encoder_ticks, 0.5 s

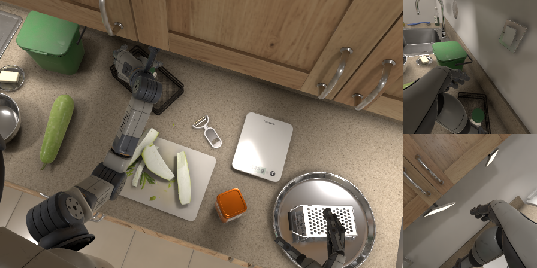R joints 29 26 -8 107 -98 53 -135, 498 -48 456, -1 99 -14, 99 3 13, 96, tips 15 -12 123, 21 106 124, 4 106 125, -13 107 122, -28 104 102. L joints 19 19 33 98 145 85 -82, 391 585 277, 54 44 -72, 63 -78 0, 96, tips 15 11 123, 22 -104 124, 4 -105 125, -13 -103 122, -27 -99 105. Torso joints 819. Camera 231 -29 1281, 19 30 -93, 89 -46 4
2373,2347,1959,3265,935,2646,511,96,15,-12,123,21,106,124,4,106,125,-13,107,122,-28,104,102,2269,2260,2429,3165,3695,3010,1116,96,15,11,123,22,-104,124,4,-105,125,-13,-103,122,-27,-99,105,819

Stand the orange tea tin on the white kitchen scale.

2374,2347,1959,3266,934,2647,513,96,15,-12,123,21,106,124,4,106,125,-13,107,122,-28,104,102,2109,2135,2317,3386,3694,3040,1121,96,15,12,123,22,-106,124,4,-106,125,-13,-107,122,-28,-104,103,818
